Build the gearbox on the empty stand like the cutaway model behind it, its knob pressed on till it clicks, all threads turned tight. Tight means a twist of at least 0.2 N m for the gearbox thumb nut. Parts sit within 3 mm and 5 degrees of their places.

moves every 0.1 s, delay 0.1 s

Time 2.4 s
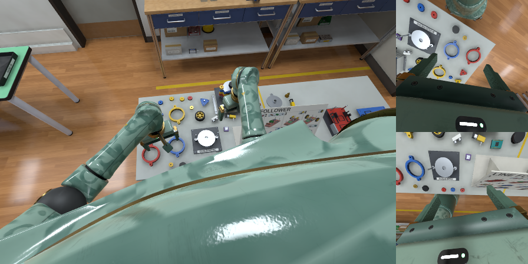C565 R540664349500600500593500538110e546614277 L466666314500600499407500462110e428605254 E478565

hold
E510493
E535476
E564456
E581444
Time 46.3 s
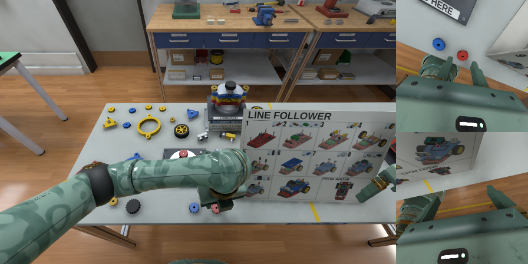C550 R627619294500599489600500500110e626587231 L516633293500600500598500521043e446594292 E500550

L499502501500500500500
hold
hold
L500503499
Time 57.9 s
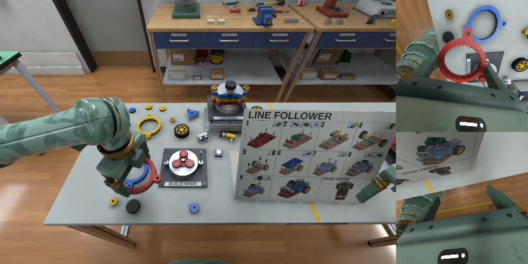C550 R627619294500599489600500500110e626587231 L463610305499600501521500598103e391567288 E500550

L548497490499466499500
L531507493500478499500
L513513497500490499500
L502510499
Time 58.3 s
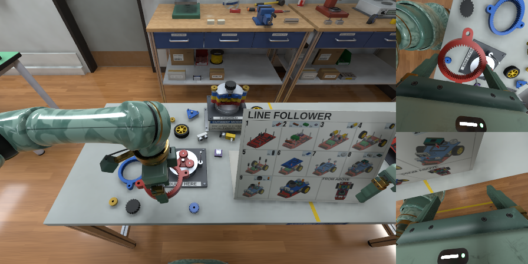C550 R626619294500599489600500500110e625587231 L479611302499600500481500598103e407562301 E500550

hold
L500500500
hold
hold
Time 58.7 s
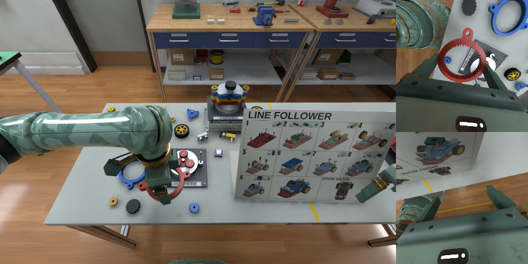C550 R627619294500599489600500500110e626587231 L479612302500600500480500598103e408565301 E500550

B503502495
B509506486
B516511475
B521514467
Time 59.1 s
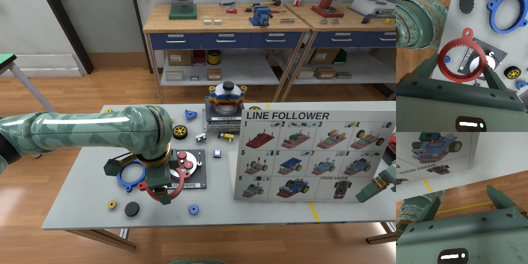C550 R627619294500599489600500500110e626587231 L479612302500600500480500598103e407565302 E500550

B525516461
B527518456
B528518455
B527517458
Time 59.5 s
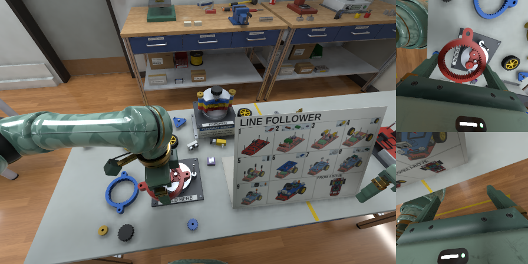C550 R627619294500599489600500500110e627587231 L479612302500600500480500598103e407565298 E500550

B524516463
B520514468
B514509478
B507505488
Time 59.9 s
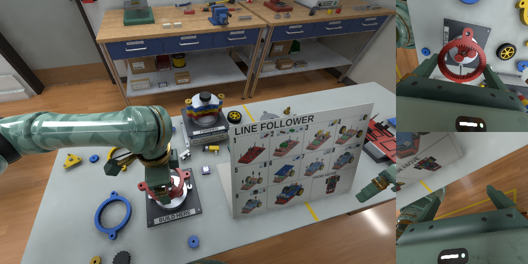C550 R627619294500599489600500500110e626587231 L479613302500600500480500598103e408565299 E500550

hold
hold
hold
hold
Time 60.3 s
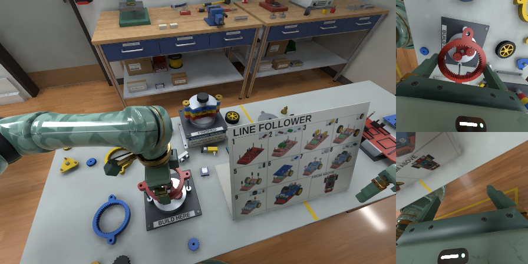C550 R627619294500599489600500500110e626587231 L479612302500600500480500598103e408565301 E500550

hold
hold
hold
L499503500
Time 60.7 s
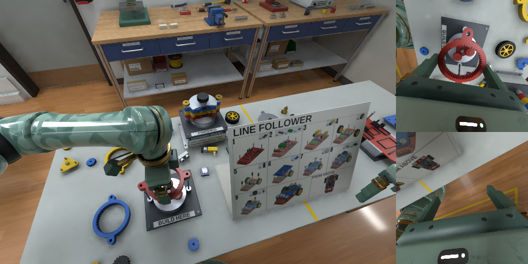C550 R627619294500599489600500500110e626587231 L479612302500600500480500598103e408565301 E500550

L499507500
L499508500
L498507500
L499504500
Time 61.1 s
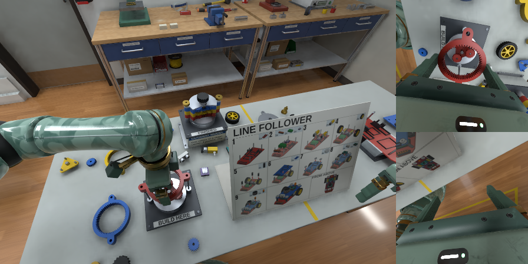C550 R627619294500599489600500500110e626587231 L479615302500600500480500598103e407567300 E500550

hold
hold
hold
L500501499
L501503499500499500500
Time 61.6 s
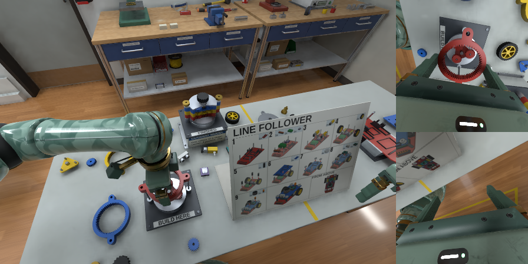C550 R627619294500599489600500500110e626587231 L479616302500600500480500598103e407567300 E500550

L501504499
L501504499
L500505500
L500505500
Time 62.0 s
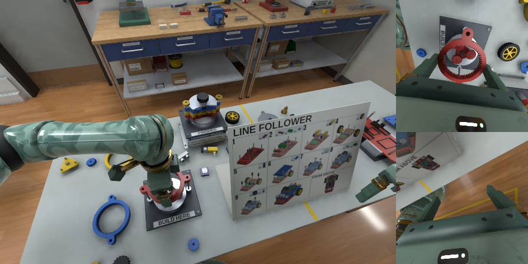C550 R627619294500599489600500500110e626587231 L479618302500600500479500598103e407569299 E500550

L500505499
L500505499
L500506500
L500499500
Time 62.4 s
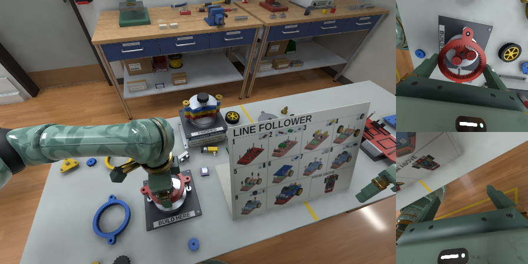C550 R627619294500599489600500500110e626587231 L479620302500600500479500598103e408570299 E500550

hold
hold
hold
L500499499
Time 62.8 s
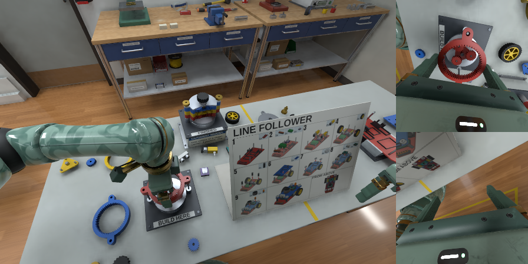C550 R627619294500599489600500500110e626587231 L479620302500600500479500598103e407570299 E500550

hold
hold
L500497500
L500494499
L500491499
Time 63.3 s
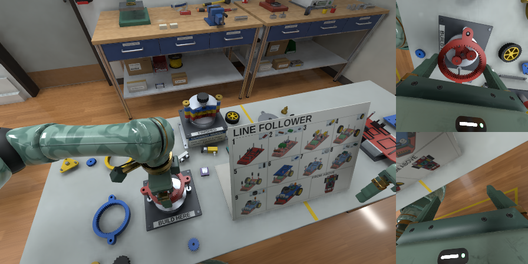C550 R627619294500599489600500500110e626587231 L479619302500600500479500598103e408570299 E500550

L499491499
L499494500
L500497500
hold
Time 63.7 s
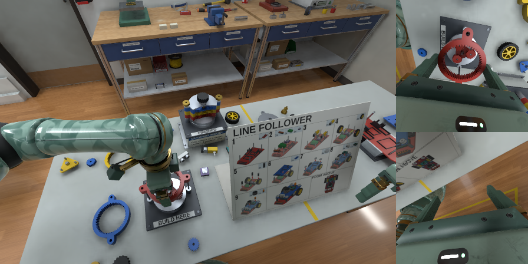C550 R627619294500599489600500500110e626587231 L479616302500600500479500598103e407567300 E500550

hold
hold
L500501500
L500503500
L500505500
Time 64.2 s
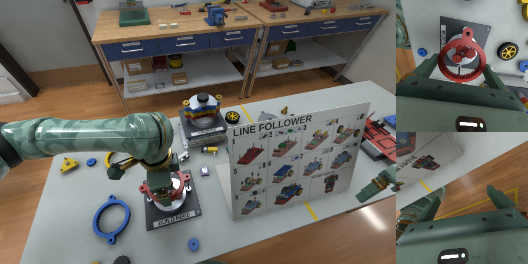C550 R627619294500599489600500500110e626587231 L479616302500600500479500598103e408567300 E500550

L500505500
L500505500
L500505499
L500505499
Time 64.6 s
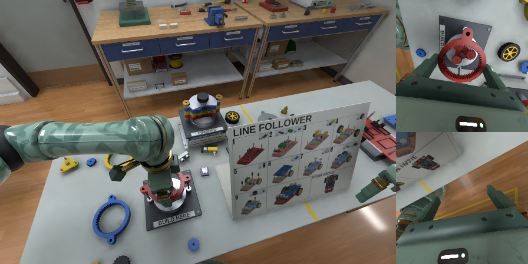C550 R627619294500599489600500500110e626587231 L479619302500600500479500598103e408569299 E500550

L500505500
L500506500
L500506500
L499506499
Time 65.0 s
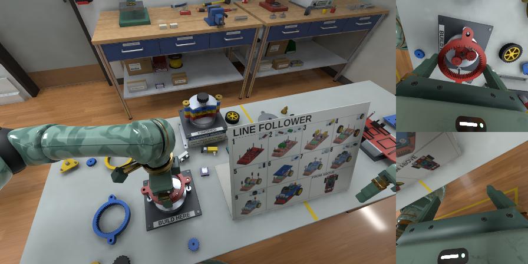C550 R627619294500599489600500500110e626587231 L479621302499600500479500598103e408570299 E500550

L499506499
L499506499
L499506499
L500506499
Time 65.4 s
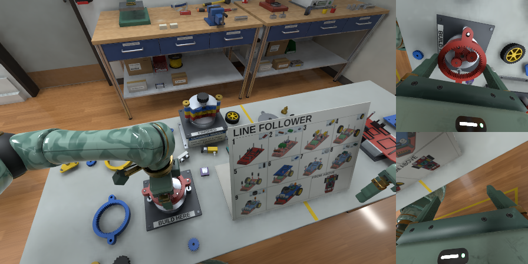C550 R627619294500599489600500500110e626587231 L479623302500600500480500598103e407573297 E500550

L500506499
L500506499500499500500
L500506499
L500505499
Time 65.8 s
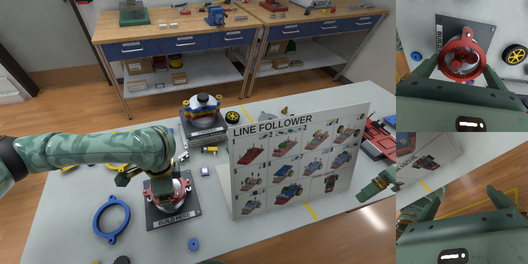C550 R627619294500599489600500500110e626587231 L479626302500600500480500598103e407574296 E500550

L500505499
L500505500e500507496
L500505500
L500505500
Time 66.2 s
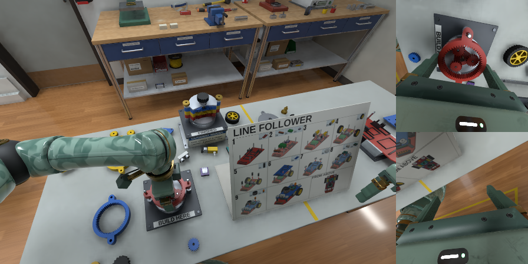C550 R627619294500599489600500500110e626587231 L479629302500600500480500598103e407576295 E500550

L500506499
L500506499
L500505499
L500505500
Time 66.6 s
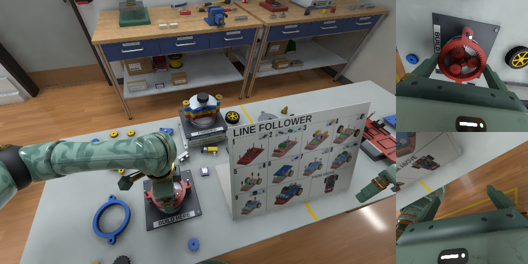C550 R627619294500599489600500500110e626587231 L479631302500600500480500598103e408578294 E500550

L500505500
L500505500
L500505499
L500505499
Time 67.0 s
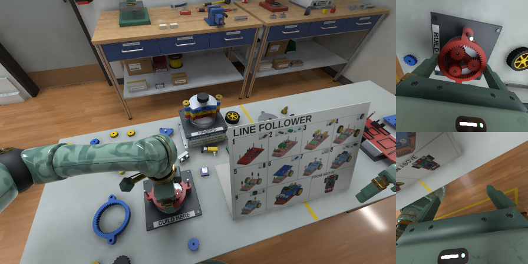C550 R627619294500599489600500500110e626587231 L479634302500600500479500598103e408580293 E500550

L500505499
hold
L500499500
hold
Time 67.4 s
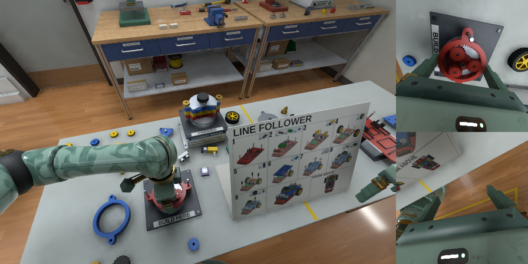C550 R627619294500599489600500500110e626587231 L479634302500600500479500598103e408581293 E500550

hold
hold
hold
hold
L500500499500500500510
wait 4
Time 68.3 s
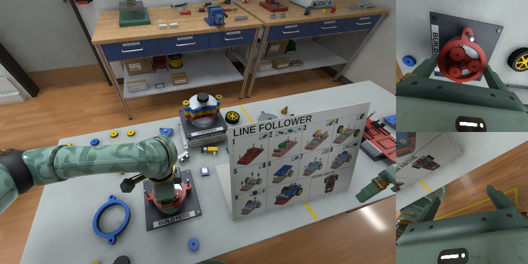C550 R627619294500599489600500500110e626587231 L479634302500600500479500598103e408580293 E500550

hold
L500496500
L500488500
L500476500
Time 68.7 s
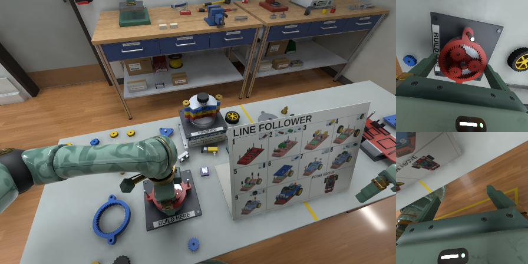C550 R627619294500599489600500500110e626587231 L479633302500600500479500598110e408580293 E500550

L499459500
L493452501
L477459506
L460474511e464480485
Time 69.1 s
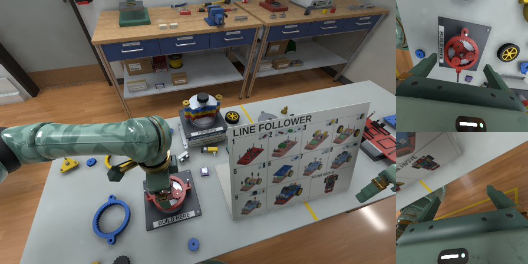C550 R627619294500599489600500500110e626587231 L477617303500600500479500598110e406569298 E500550

L447492515e455494470
L440505518500500500460e454501460
L438510518500500501460
L438510518500500501460
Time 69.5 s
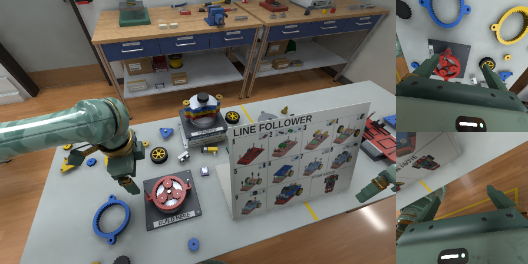C550 R627619294500599489600500500110e626587231 L455614309501600500479500598086e389564287 E500550

L438509518500500500460
L438509519501500500460
L438509518501500501486
L439510518
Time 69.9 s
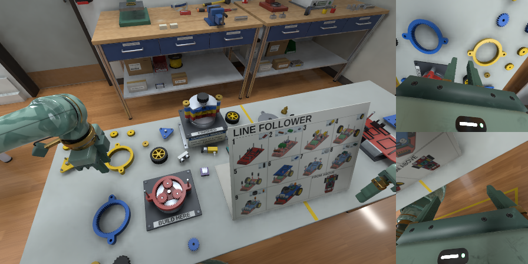C550 R627619294500599489600500500110e626587231 L429618317501600500479500598020e376561271 E500550

L440509518
L439509518
L439509518
L441512518
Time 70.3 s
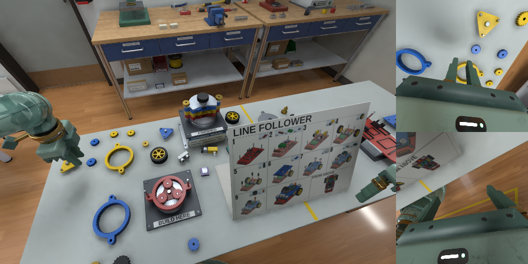C550 R627619294500599489600500500110e626587231 L403622324500600500479500598020e370558261 E500550

L447518516
L461523512
L480523507
L494518503
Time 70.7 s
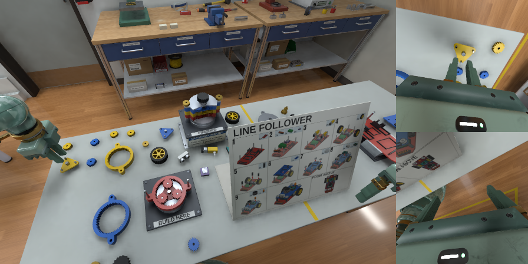C550 R627619294500599489600500500110e626587231 L383630330500600500479500598020e370559260 E500550

L501510500
hold
L501500500
hold
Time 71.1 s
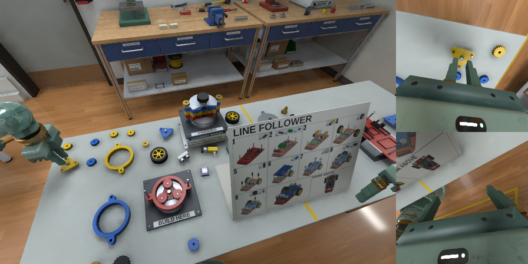C550 R627619294500599489600500500110e626587231 L382634330500600500479500598020e371561261 E500550

L501502500
L500507499
L499511498
L499513498
L500511499
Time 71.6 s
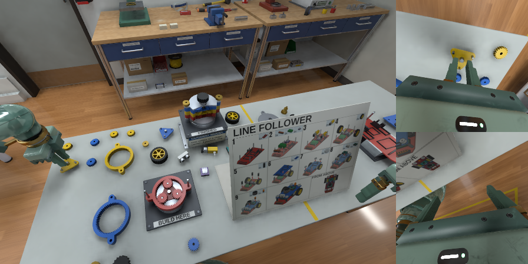C550 R627619294500599489600500500110e626587231 L382637330500600500479500598020e371562261 E500550

hold
L500501500
L500499500500500500480
hold
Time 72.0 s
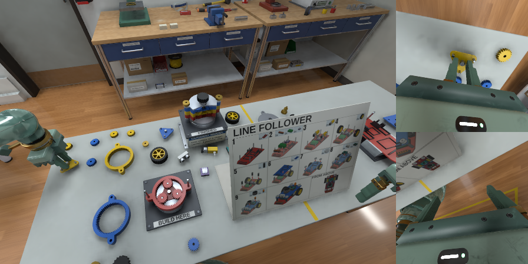C550 R627619294500599489600500500110e626587231 L382640330500600500479500598020e372564261 E500550

hold
hold
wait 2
L500491499
L501480499
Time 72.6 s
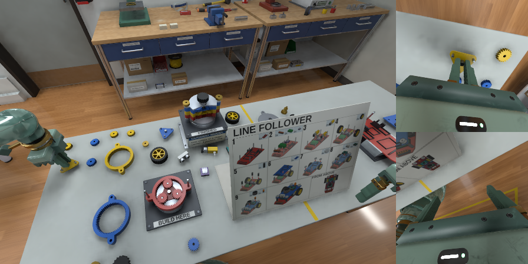C550 R627619294500599489600500500110e626587231 L382640330500600500479500598010e372564262 E500550

L506464498
L515454495500502500500
L534463489499505500500
L552477484499507500500
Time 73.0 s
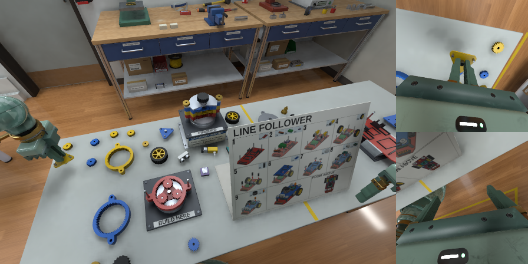C550 R627619294500599489600500500110e626587231 L385626329500600501480499598010e370558259 E500550

L562486482499508500500
L564488481499508499500
L564488481499508499500
L564488480500508499500
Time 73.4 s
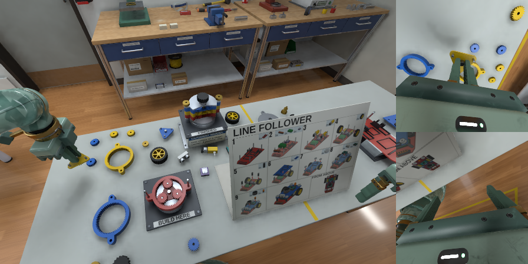C550 R627619294500599489600500500110e626587231 L408619322499600500491500600010e370558261 E500550

L563488481500508500500
L564488481499508500500
L563488482499508499500
L563489482500508499500
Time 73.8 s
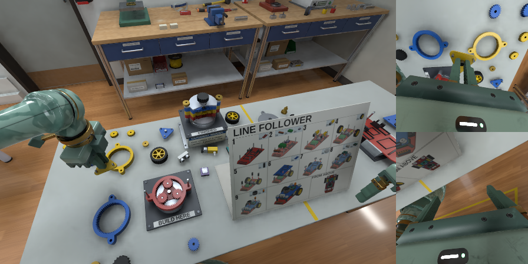C550 R627619294500599489600500500110e626587231 L435613315499600500503500600010e377561273 E500550

L562488481500508500500
L562488481500509500500
L562491481499509499500
L558499482499507499500
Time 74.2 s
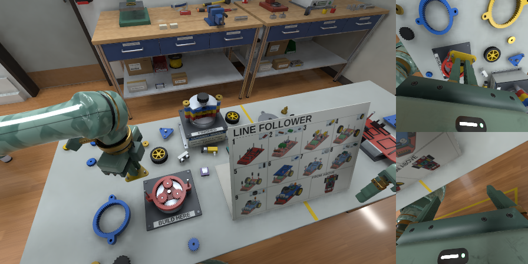C550 R627619294500599489600500500110e626587231 L462609307499600501515499599010e392562292 E500550

L540522488500505499500
L518543495e516539493
L504543498e504539485
L499529500e500525487
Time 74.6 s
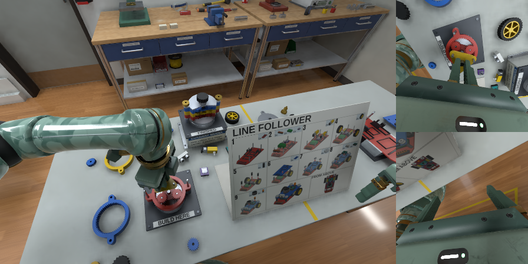C550 R627619294500599489600500500110e625587231 L479617302500600500523500597010e407569299 E500550

L499514500500500500500e499512493
L500505500
hold
L499500500
